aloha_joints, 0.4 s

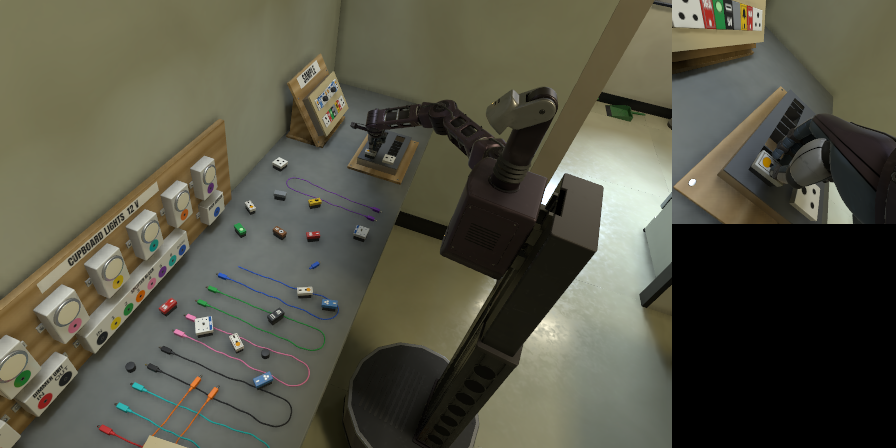R joints 85 52 -118 54 67 -62 100, 540 -515 85, 0 2 -100, 14 -99 -2, 5, tips 13 31 105, 20 49 105, 5 48 106, -8 34 55, -18 33 50. Torso joints 741. Base. Camera 80 835 1026, 28 -66 -70, -88 -47 10
[1.481, 0.903, -2.063, 0.944, 1.161, -1.090, 1.748, 0.07, 0.013, 0.031, 0.105, 0.020, 0.049, 0.105, 0.005, 0.048, 0.106, -0.008, 0.034, 0.055, -0.018, 0.033, 0.050, 0.741, 0.000, 0.000, 0.000]

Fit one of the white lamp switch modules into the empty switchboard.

[1.457, 0.893, -2.056, 0.917, 1.170, -1.073, 1.740, 0.00, 0.013, 0.038, 0.103, 0.020, 0.044, 0.106, 0.005, 0.041, 0.104, -0.009, 0.034, 0.055, -0.017, 0.033, 0.050, 0.741, 0.000, 0.000, 0.000]
